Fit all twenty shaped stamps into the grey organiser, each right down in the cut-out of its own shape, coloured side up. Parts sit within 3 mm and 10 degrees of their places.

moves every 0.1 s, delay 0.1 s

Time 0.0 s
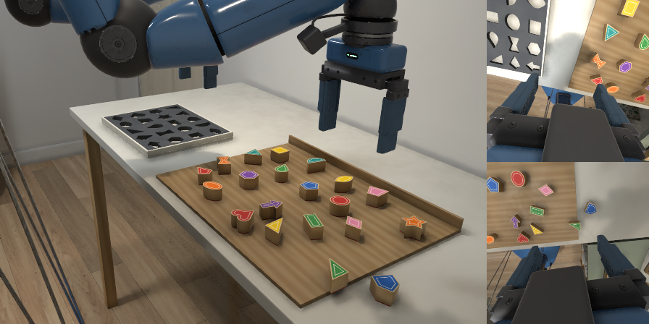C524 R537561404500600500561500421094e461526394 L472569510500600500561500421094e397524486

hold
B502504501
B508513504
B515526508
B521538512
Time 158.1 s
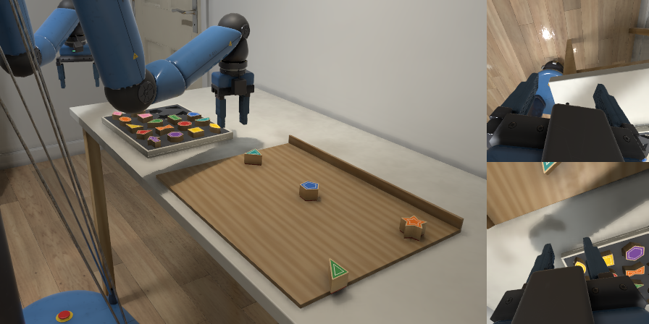C524 R493602529500600500409500458050e444563472 L367603623500600500597500523094e358564546

R522500446499505499500
R518502455499504499500
R514505466499503500500
R510506478500502500500
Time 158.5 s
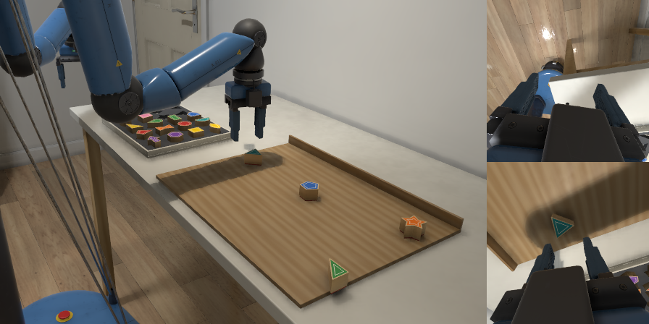C524 R501602508500600500407500464050e440564462 L367603623500600500597500523094e358564546

R505505488
R502503495
R501501499
hold
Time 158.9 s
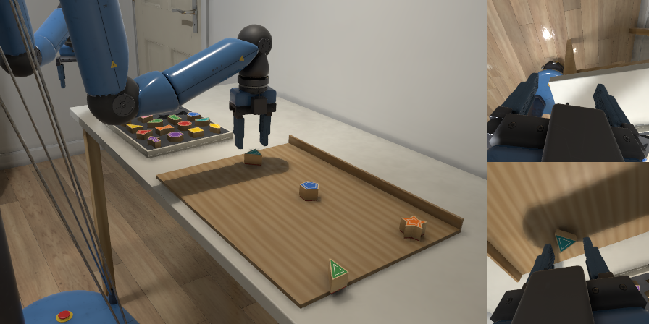C524 R503604503500600501406500465050e439565460 L367603623500600500597500523094e358564546

hold
R501505501
R501511502
R501514501
R500514500499500500491
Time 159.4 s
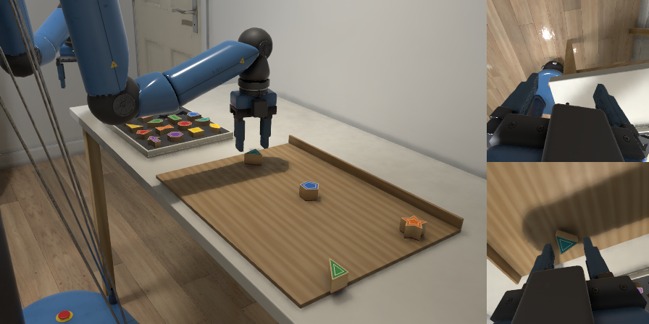C524 R504607504500600500406500465050e439565460 L367603623500600500597500523094e358564546

R500511500
R500506500
R500503500
hold
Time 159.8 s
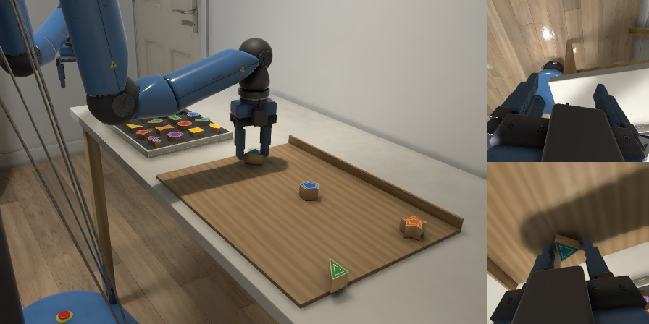C524 R504611504500600499406500465049e438565460 L367603623500600500597500523094e358564546

hold
R499499500500500500492
hold
R500500500
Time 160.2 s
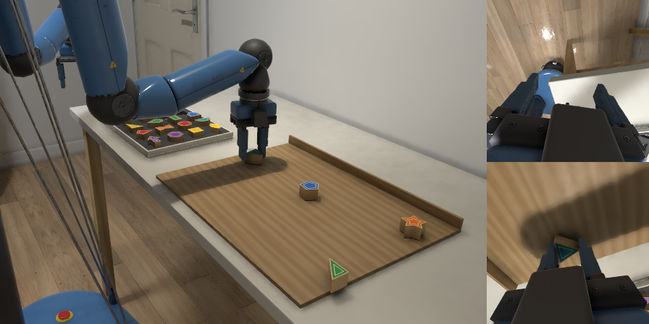C524 R504612504500600499406500465036e438565460 L367603623500600500597500523094e358564546

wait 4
R500500499
hold
hold
hold
R500491499
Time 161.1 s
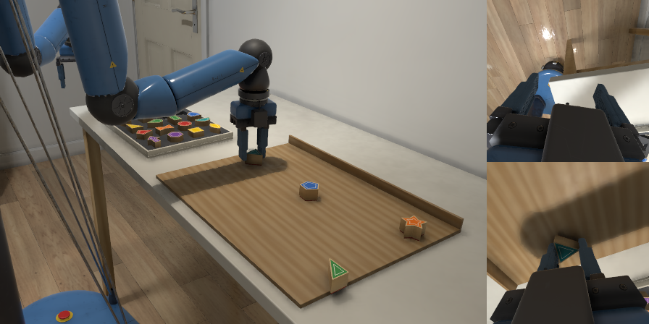C524 R504612503500600499406500465035e438565460 L367603623500600500597500523094e358564546

R499482500
R498476504
R494475510
R487482521500498500500
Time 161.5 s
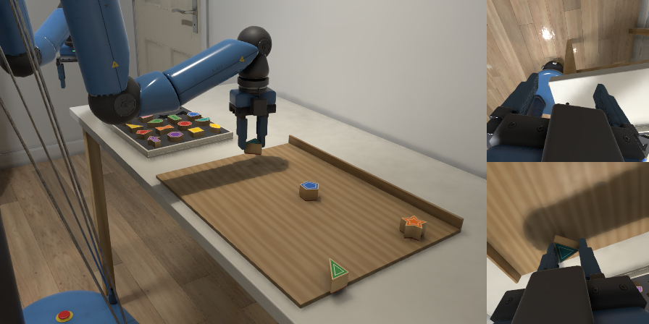C524 R503604505500600499406500465035e439565461 L367603623500600500597500523094e358564546

R480491533500497500500
R472496545500496500500
R466499554500495500500
R463500557501494500500
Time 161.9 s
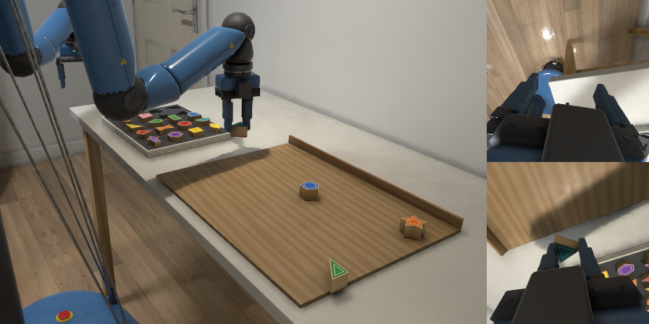C524 R493600521500600499408500460035e440564464 L367603623500600500597500523094e358564546

R463500558501494500500
R464500558501494501500
R464500558501495501500
R463499559501495500500
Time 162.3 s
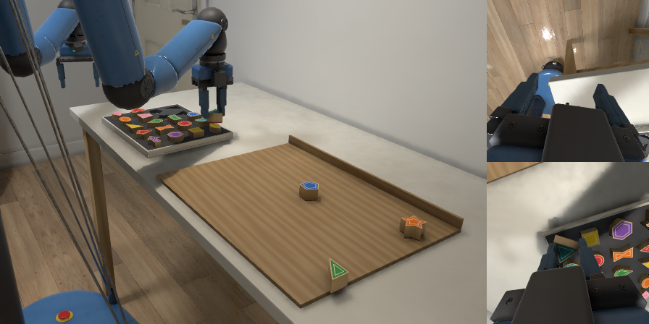C524 R477600546500600499412500452035e442562476 L367603623500600500597500523094e358564546

R463499559500494500500
R465499556501494501500
R468500551501495501500
R474502542501496500500
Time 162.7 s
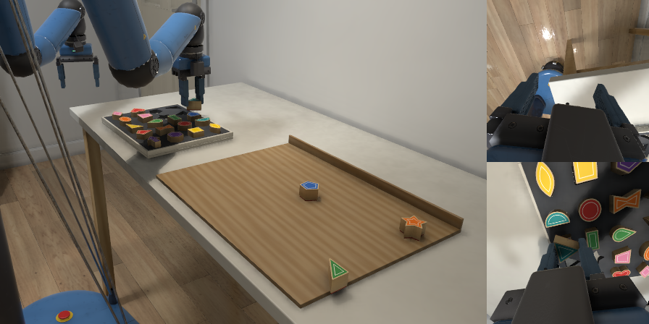C524 R461600571500600499417500445035e441556493 L367603623500600500597500523094e358564546

R480504532501497500500
R487506521
R493506513
R497504506
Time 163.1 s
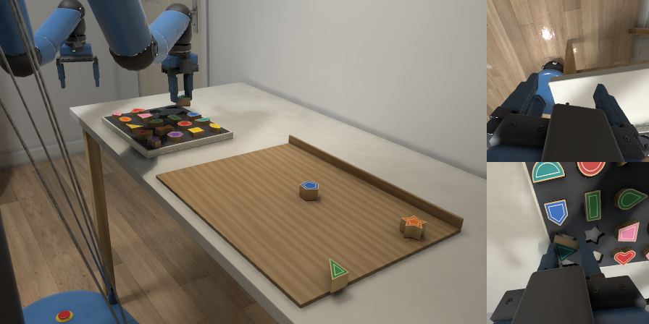C524 R453602584501600499419500442035e439550505 L367603623500600500597500523094e358564546

R499502502501499500500
R500501501
hold
hold
R500505500
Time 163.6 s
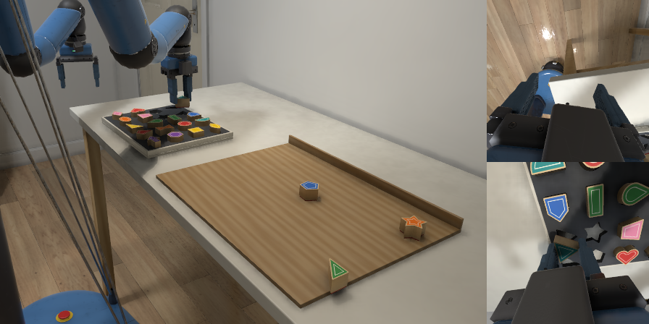C524 R452603585501600500419500441035e439549506 L367603623500600500597500523094e358564546

R499511500
R499512500
R500510500
R500509500
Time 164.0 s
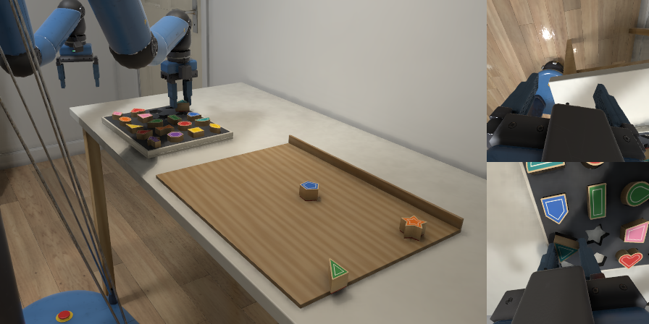C524 R452607585500600500419500441035e439549506 L367603623500600500597500523094e358564546

R500509500
R500508500
R500506500
R500503500
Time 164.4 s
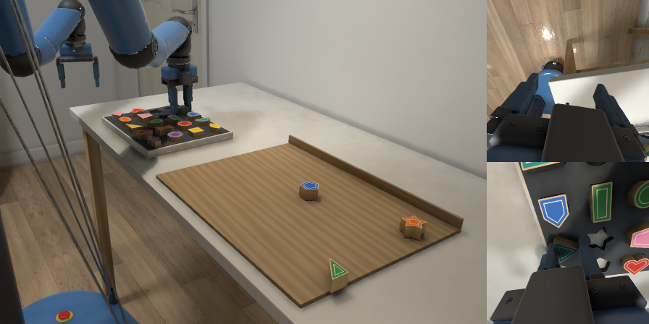C524 R452611585501600500419500441036e439549506 L367603623500600500597500523094e358564546

hold
R500500500500501501500
hold
R500500499500500500500
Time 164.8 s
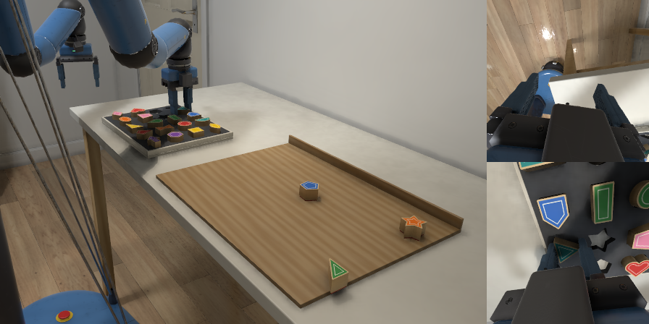C524 R452612585500600500419500442035e439549506 L367603623500600500597500523094e358564546

hold
hold
R500500500500500500505
hold
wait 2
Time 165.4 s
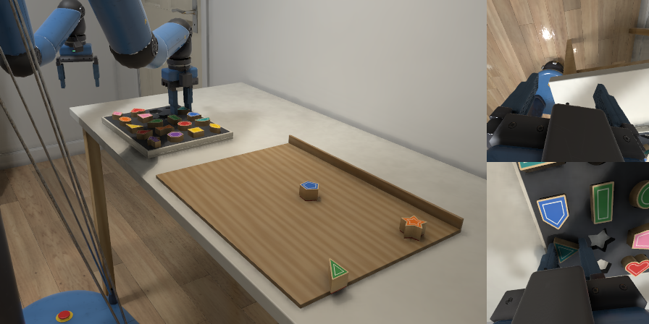C524 R452612585500600500419500442035e439549506 L367603623500600500597500523094e358564546

hold
hold
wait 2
R500490500
R500481499
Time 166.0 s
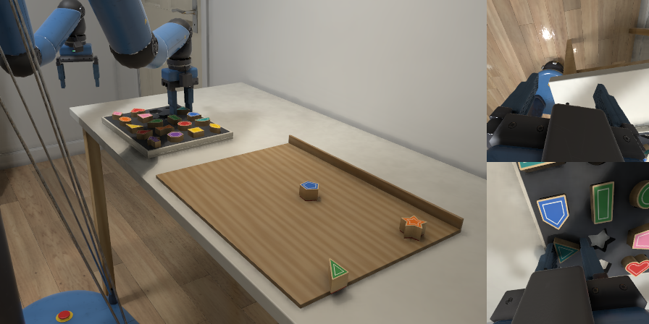C524 R452612585500600500419500442040e439549506 L367603623500600500597500523094e358564546

R502480496
R505483491499500500511
R513487481499501500500
R520492470
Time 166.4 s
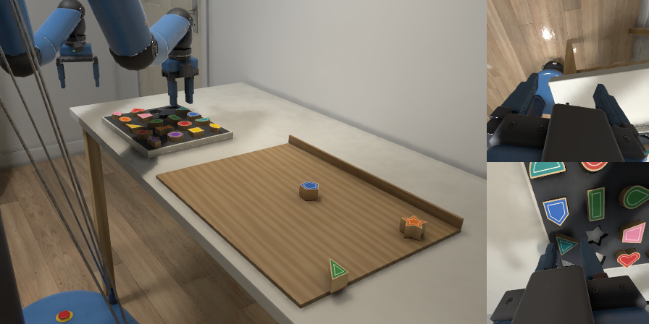C524 R453604583500600500419500442040e439550505 L367603623500600500597500523094e358564546

R528497458500502500500
R533499449
R535500446500502500500
R536500446500502500500
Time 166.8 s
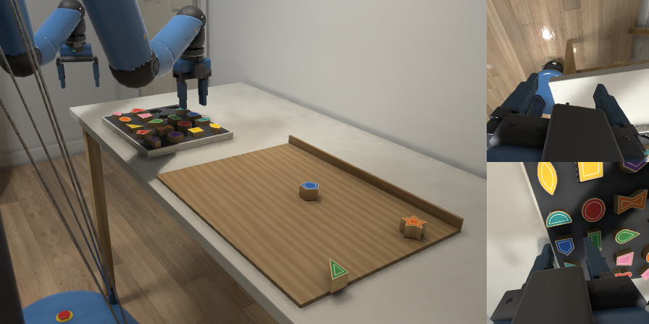C524 R465602566500600500417500444051e441557491 L367603623500600500597500523094e358564546

R536500446499502500500
R536501446499502500500
R536501446499502500500
R536500445499503499500
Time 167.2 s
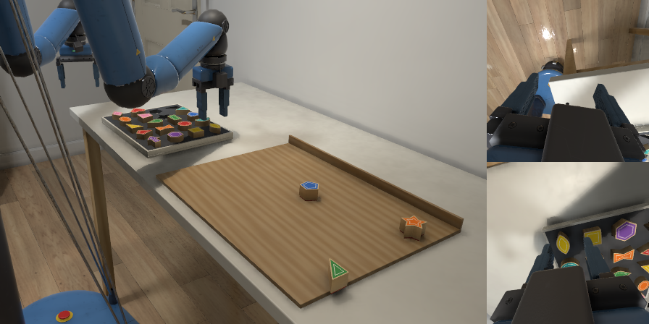C524 R481602542500600501416500446051e442562475 L367603623500600500597500523094e358564546

R536500445
R536501446499502500500
R536501446499502500500
R536500446499502499500
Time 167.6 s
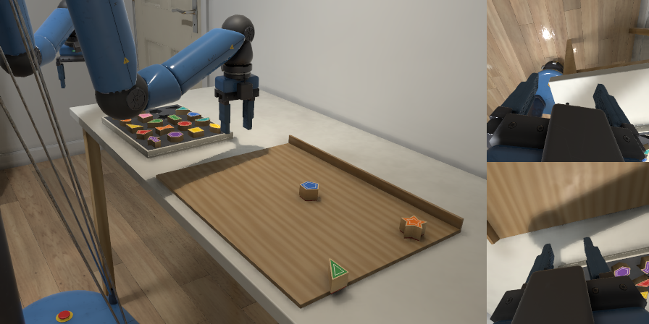C524 R496602518499600500414500449051e441564465 L367603623500600500597500523094e358564546

R536500446499502499500
R536500446500502500500
R537500446500502500500
R537500446499503499500
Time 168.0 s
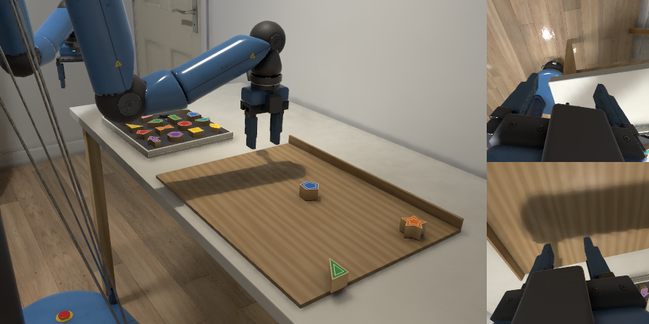C524 R512602495499600501412500452051e443564461 L367603623500600500597500523094e358564546

R535500447
R533501451499502499500
R527503459
R521504469499501500500
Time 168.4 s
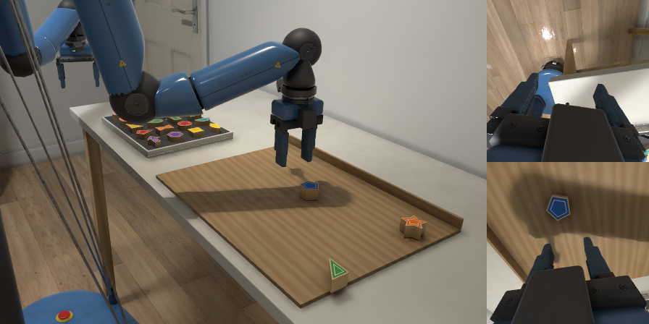C524 R526602472500600501411500455051e450563458 L367603623500600500597500523094e358564546

R514505480
R508505489
hold
hold
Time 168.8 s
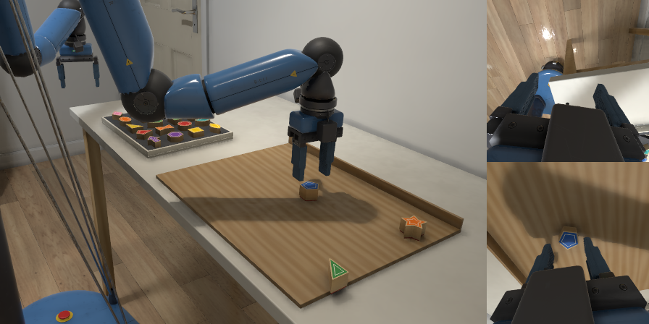C524 R533604463499600500410500456051e455562457 L367603623500600500597500523094e358564546

R500500500
hold
R500501500
R500506500
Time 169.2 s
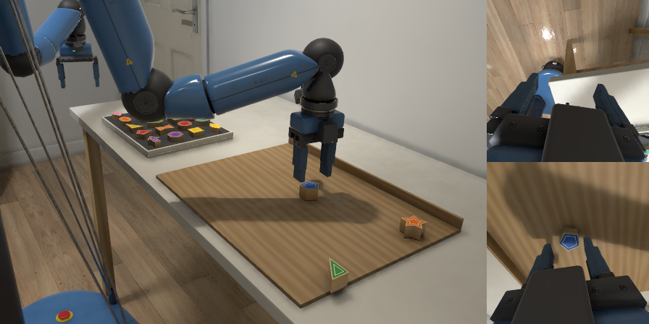C524 R533604462500600500410500456051e455562457 L367603623500600500597500523094e358564546

R499511500500501500500
R499514500
R500514500500500499491
R500511499
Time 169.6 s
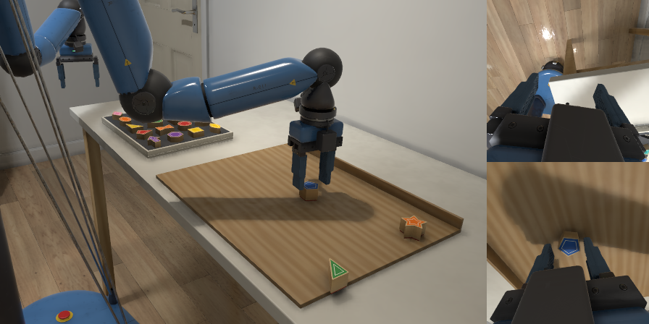C524 R533609462500600500410500457051e454562456 L367603623500600500597500523094e358564546

R500506499500500500500
R500503500
hold
hold
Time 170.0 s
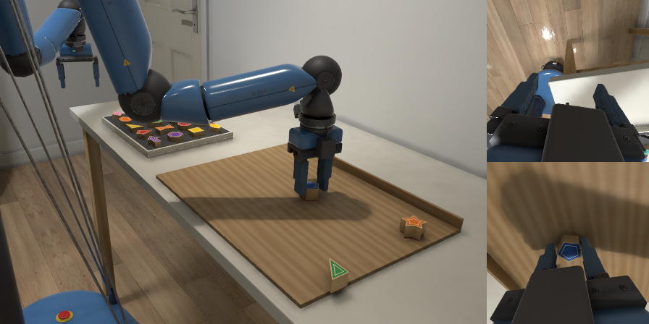C524 R533612462500600500410500457042e454562456 L367603623500600500597500523094e358564546

R500499500500500500492
hold
hold
hold
R500491500
